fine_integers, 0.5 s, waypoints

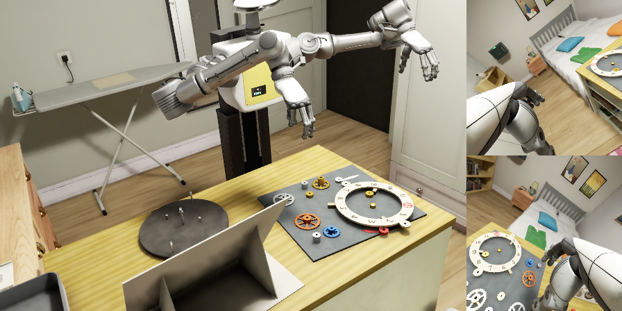R 620 -207 269, -1 0 -100, 99 -17 -1, 75, tips 11 6 134, 26 97 135, 6 97 135, -11 43 71. L 561 349 281, 0 0 -100, -100 0 0, 104, tips 9 10 133, 25 -112 135, 7 -113 135, -11 -113 131. Base. Camera 1458 -836 762, -79 38 -48, 48 87 -11
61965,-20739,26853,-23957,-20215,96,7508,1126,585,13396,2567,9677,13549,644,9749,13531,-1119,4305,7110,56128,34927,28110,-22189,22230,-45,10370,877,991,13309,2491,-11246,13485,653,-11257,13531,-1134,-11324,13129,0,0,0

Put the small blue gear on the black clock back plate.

73152,-22769,21809,-26864,-16309,-31,3803,1429,2471,13392,2569,7603,13558,641,7616,13538,-1121,4306,7101,52286,41481,22562,-22228,22229,28,10370,877,991,13309,2492,-11246,13485,653,-11256,13531,-1134,-11324,13129,-4,-19,-1
